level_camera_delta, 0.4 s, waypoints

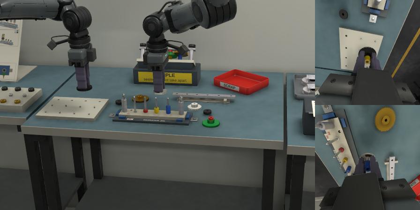R -21 615 1597, 0 100 0, 22 0 98, 18. L -261 583 1570, 0 100 0, -21 0 -98, 18. Base. Camera 693, -2 39 92, 100 4 0

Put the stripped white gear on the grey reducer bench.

R506527504500500500482 L500500500500500500482 B500500500
